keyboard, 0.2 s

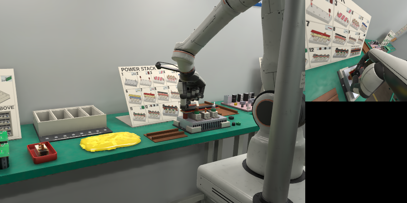R 158 306 1205, 1 100 2, 38 -2 92, 10, tips 23 45 154, 25 87 157, 9 64 89, -15 60 80, -31 59 72. Base. Camera 398, 0 22 97, 100 -2 0

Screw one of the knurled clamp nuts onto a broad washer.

> e8 x10
